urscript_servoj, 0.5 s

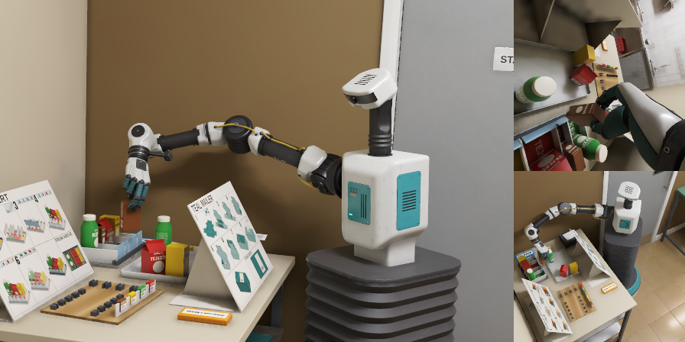R joints -38 117 46 -4 79 45, 484 -576 1045, 32 -14 -94, 19 98 -8, 23, tips 14 28 124, 24 65 126, 6 66 125, -10 43 56, -22 41 51. Torso joints 286. Base. Camera 1442 1333 1470, -59 -79 -14, -80 59 5
servoj([-0.6633, 2.0500, 0.8069, -0.0770, 1.3821, 0.7898])
rq_move(195)
set_thumb([0.014, 0.028, 0.124])
set_index([0.024, 0.065, 0.126])
set_middle([0.006, 0.066, 0.125])
set_ring([-0.010, 0.043, 0.056])
set_little([-0.022, 0.041, 0.051])
set_torso([0.286])
set_base([0.000, 0.000, 0.0000])

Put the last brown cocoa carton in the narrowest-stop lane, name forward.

servoj([-0.6227, 2.0508, 0.8431, -0.1397, 1.2037, 1.0110])
rq_move(234)
set_thumb([0.017, 0.045, 0.120])
set_index([0.023, 0.055, 0.123])
set_middle([0.006, 0.058, 0.122])
set_ring([-0.010, 0.044, 0.055])
set_little([-0.021, 0.041, 0.051])
set_base([0.000, 0.000, -0.0001])
